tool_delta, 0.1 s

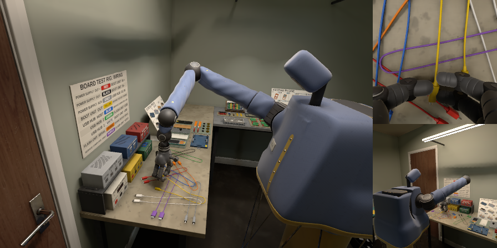R -93 698 887, 0 100 0, -47 -1 -88, 3, tips 0 -14 158, 15 11 160, -15 12 161. Base. Camera 739, 2 38 92, 100 -5 0

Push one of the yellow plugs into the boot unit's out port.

R469477496500500488497t500511494i500491495m500489494 B500500500
